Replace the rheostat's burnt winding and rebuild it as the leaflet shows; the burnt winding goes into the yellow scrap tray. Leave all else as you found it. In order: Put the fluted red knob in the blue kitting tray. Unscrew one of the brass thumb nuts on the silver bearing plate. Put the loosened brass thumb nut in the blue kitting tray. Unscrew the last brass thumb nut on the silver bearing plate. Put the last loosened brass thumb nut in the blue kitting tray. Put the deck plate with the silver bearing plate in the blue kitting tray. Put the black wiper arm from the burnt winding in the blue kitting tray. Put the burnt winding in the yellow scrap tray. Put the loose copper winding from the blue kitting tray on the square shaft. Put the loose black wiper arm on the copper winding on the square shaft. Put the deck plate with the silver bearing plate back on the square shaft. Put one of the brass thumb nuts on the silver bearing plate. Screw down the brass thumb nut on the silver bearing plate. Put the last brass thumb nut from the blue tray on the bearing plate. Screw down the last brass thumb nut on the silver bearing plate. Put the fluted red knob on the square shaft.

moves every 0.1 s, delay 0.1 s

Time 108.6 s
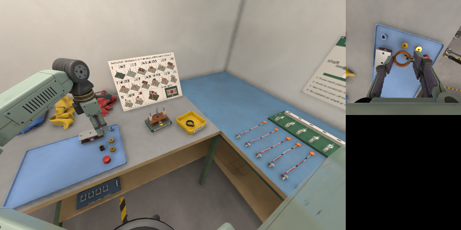C541 R422600352499600499564500423049e402556264

R549485528501503499500
R548486528500503500500
R549486528500504500500
R548486528500504500500
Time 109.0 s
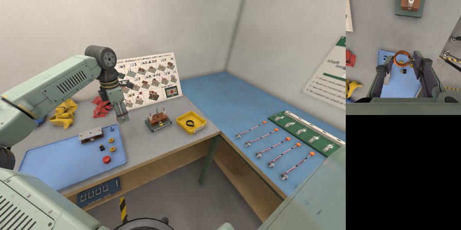C541 R443594363500600499560500420049e408552279

R549487528501504500500
R549488528501504500500
R548490528501504500500
R547492527501503499500
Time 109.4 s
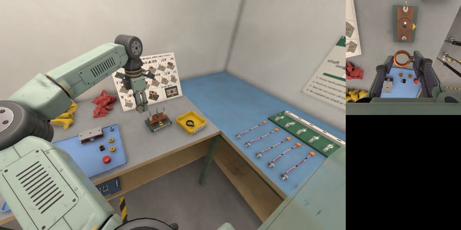C541 R463589374500600499555500417049e419548295

R538499522501502500500
R528505516501502500500
R515511509
R506514503
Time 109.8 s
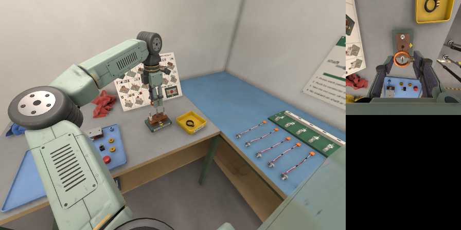C541 R478589382500600500553500415049e430547307

R500510500
R499504500
hold
hold
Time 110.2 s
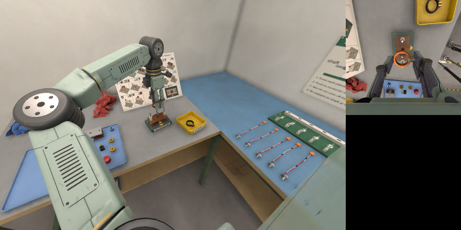C541 R478593383500600500553500415049e430549308

R500506500
R500513500
R500522500
R500527500
R500531500
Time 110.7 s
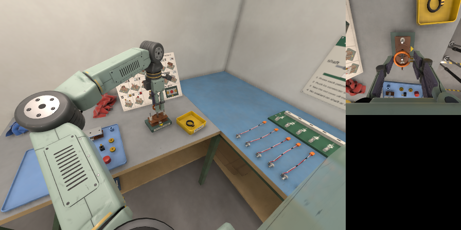C541 R479597383500600500553500415049e429551308

R500528500
R500521500
R500514500
R500508500
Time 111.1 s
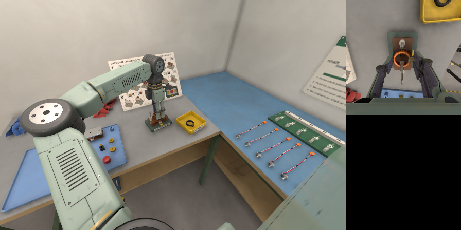C541 R479609383500600500553500415049e427556309

R500506500
hold
hold
hold
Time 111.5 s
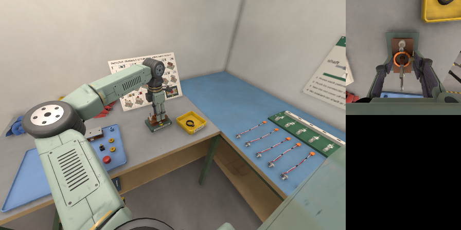C541 R479612383500600500553500415049e427557309

R500500500499501500515
R500500500499501500509
R500500500500500500500
hold
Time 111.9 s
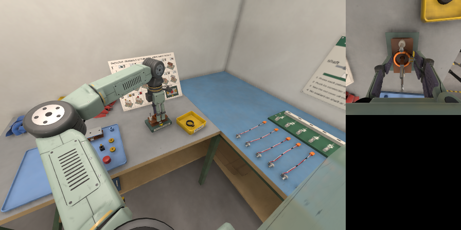C541 R479612383500600499552500415057e427557309

hold
hold
R500494500
R500486499
R500474500
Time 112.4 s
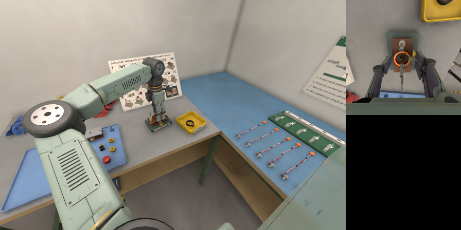C541 R479610383500600500552500415058e427557309

R500464500
R500459499
R497462498500502500500
R489474493500509500500
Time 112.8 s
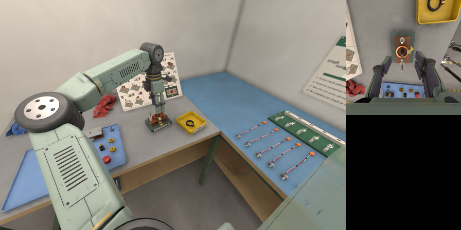C541 R478596382500600500552500415058e429551308

R479487486500516500497
R467497477499523500507
R459503472499529500490
R456507470499532500495
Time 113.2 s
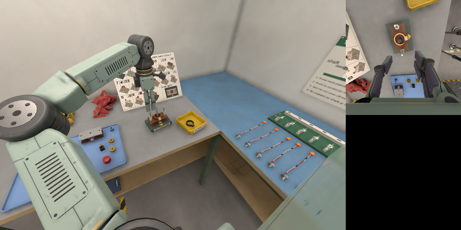C541 R468591376500600500528500404055e424549302

R456510470499532500491
R456513469499532500500e474508461
R456515469499532500491e476507458
R457516470500532500500e479510460
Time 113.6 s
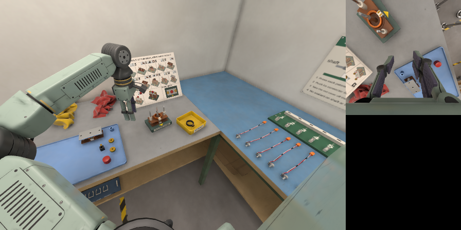C541 R449595363500600500482500402044e411554287

R459517471500531500496e483505459
R457518470499531500500e485506458
R457517470499531501494
R459517472499531500500e490509463
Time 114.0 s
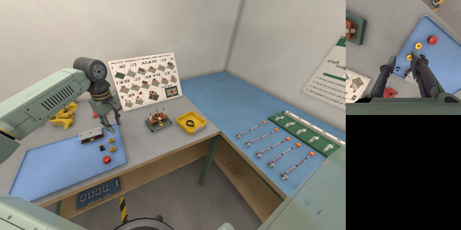C541 R431602351500600500441500419036e403557269

R462517474500528500494e494501464
R471521480500521500500
R483526487500513500500
R492524495499506501500
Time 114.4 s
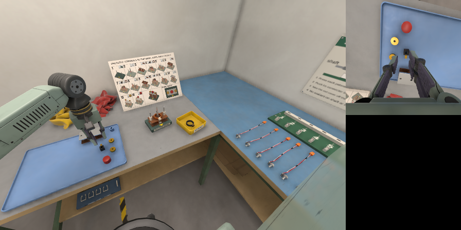C541 R418610342501600501417501444028e399560255

R498517499
R500508500
R500503500500500500503
hold
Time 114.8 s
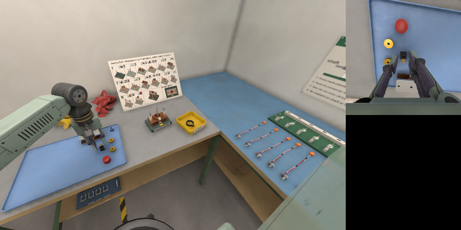C541 R416616341500600500415500447028e398564253

R500500500500500500497
hold
hold
R501506500
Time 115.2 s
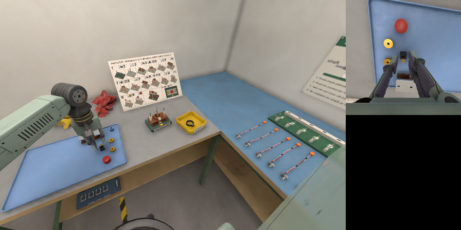C541 R416617341500600500415500447026e398564253

R501511500
R500513500
R500511500
R500507500
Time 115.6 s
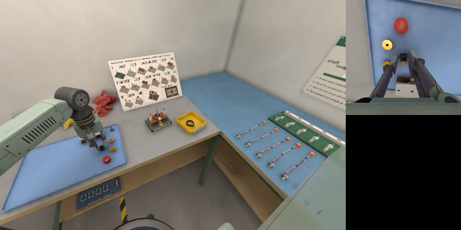C541 R417621341500600500415500447026e398566253

hold
hold
R500499500500500500474
hold
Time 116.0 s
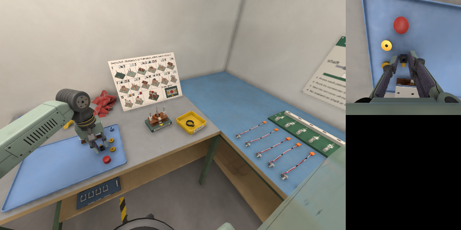C541 R417622341500600500415500447026e398567253

hold
hold
hold
hold
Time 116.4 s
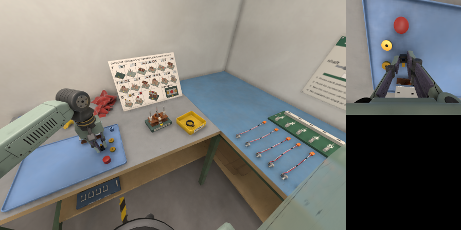C541 R417622341500600500415500447018e398567253

hold
hold
R500493500
R500485501
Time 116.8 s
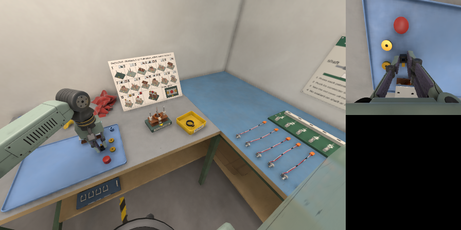C541 R417622341500600500415500447017e398567253

R503472503
R509464506
R521464514
R532471523
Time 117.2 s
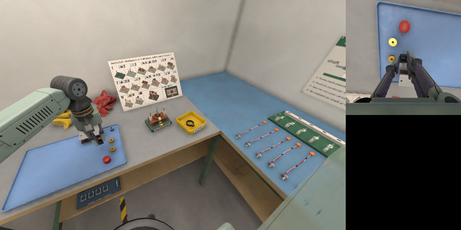C541 R419609343500600500415500447017e399562255

R540476529
R543478530
R543479530
R543480531
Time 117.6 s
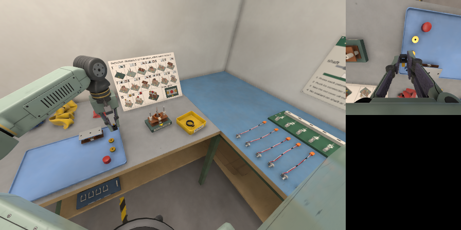C541 R436599354500600499415499447017e404554269

R544480532
R545480532
R544482531
R544485531501501500500
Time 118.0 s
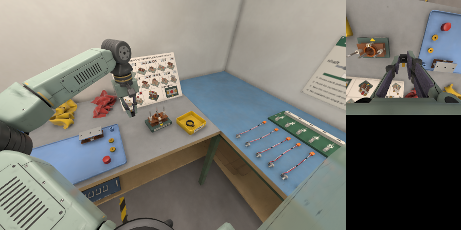C541 R454591367499600499415499447017e413549287

R546488533
R544492531
R535499525
R526506518
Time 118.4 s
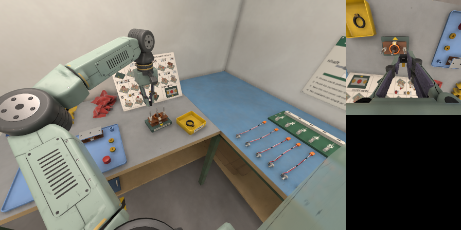C541 R473586380499600499415499448017e426546303

R514512511
R505514504
R500510501
hold
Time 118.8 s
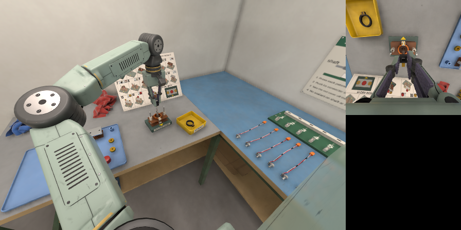C541 R478591383499600500415499448017e431547309

R500500500
hold
hold
R500503500
R500506500
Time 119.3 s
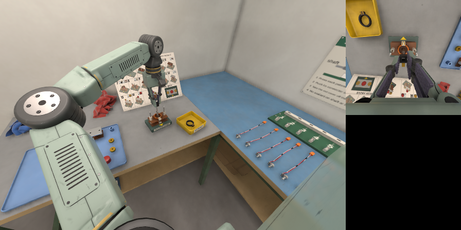C541 R478591383500600500415500448017e431548309

R500509500
R500510500
R500513500
R499515500
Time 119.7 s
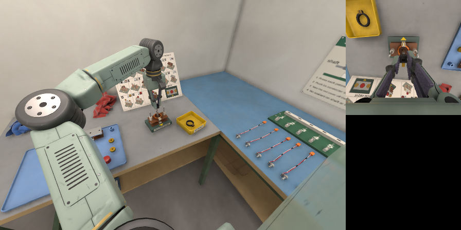C541 R478595383500600500415500448017e430549309

R499515500
R500515500
R501516499
R500518500
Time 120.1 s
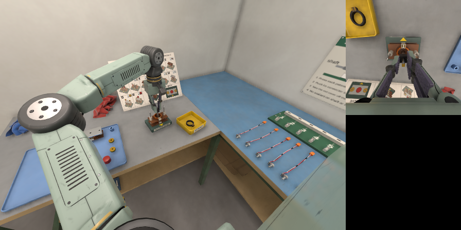C541 R478602383500600500415500448017e429552309

R499518500
R500517500
R501513500
R500508500
